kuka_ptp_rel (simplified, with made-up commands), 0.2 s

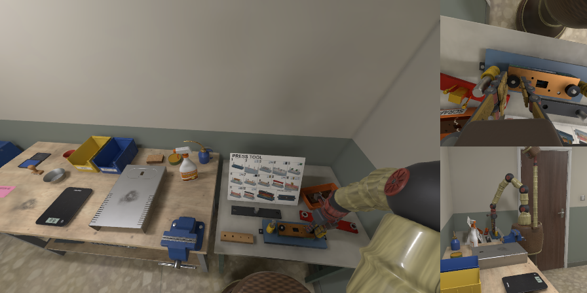R joints 36 0 40 111 0 29 134, 368 -240 936, 0 0 -100, -18 98 0, 27. Torso joints 255. Base. Camera 59 192 1753, 73 3 -68, 5 -100 0

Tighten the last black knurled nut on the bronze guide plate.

PTP_REL {A1 -0.39, A2 0.14, A3 0.04, A4 -0.04, A5 -1.09, A6 -0.09, A7 14.25}
GRIP(41.8)
